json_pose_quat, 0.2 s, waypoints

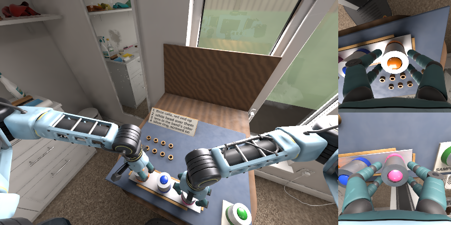R 256 -51 87, 0 0 -100, -35 -94 0, 51, tips 19 -34 131, 19 34 131, -19 34 131, -19 -34 131. L 309 151 87, 0 0 -100, 48 88 0, 51, tips 18 34 130, 19 -34 131, -19 -34 131, -19 34 131. Base. Camera 135 11 596, 72 9 -69, 13 -99 0
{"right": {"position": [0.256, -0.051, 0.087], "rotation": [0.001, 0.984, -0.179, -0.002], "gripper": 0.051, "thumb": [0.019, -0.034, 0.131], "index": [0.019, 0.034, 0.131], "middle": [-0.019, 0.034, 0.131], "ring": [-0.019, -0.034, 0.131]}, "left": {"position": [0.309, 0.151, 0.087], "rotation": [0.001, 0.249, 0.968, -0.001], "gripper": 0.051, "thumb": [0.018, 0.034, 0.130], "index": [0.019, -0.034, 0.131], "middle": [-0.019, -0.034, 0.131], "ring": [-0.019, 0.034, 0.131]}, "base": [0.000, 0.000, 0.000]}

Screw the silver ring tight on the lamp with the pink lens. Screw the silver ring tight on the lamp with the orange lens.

{"right": {"position": [0.255, -0.051, 0.086], "rotation": [0.001, 0.916, -0.401, -0.002], "gripper": 0.036, "thumb": [0.019, -0.025, 0.131], "index": [0.019, 0.026, 0.131], "middle": [-0.019, 0.030, 0.131], "ring": [-0.019, -0.025, 0.131]}, "left": {"position": [0.308, 0.151, 0.087], "rotation": [0.000, 0.468, 0.884, -0.002], "gripper": 0.040, "thumb": [0.018, 0.031, 0.130], "index": [0.019, -0.025, 0.131], "middle": [-0.019, -0.027, 0.131], "ring": [-0.019, 0.026, 0.131]}, "base": [-0.001, 0.000, 0.000]}
